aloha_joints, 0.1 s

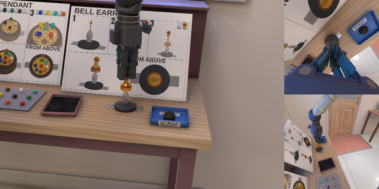R joints 142 -1 25 105 -21 -41 30, 700 0 115, 0 1 -100, 11 -99 -1, 3. Torso joints 524. Camera 454 -835 425, 31 86 -40, 95 -32 5
[2.481, -0.016, 0.432, 1.830, -0.375, -0.722, 0.531, 0.03, 0.524]

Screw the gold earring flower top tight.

[2.497, -0.048, 0.404, 1.828, -0.315, -0.717, 0.638, 0.00, 0.524]
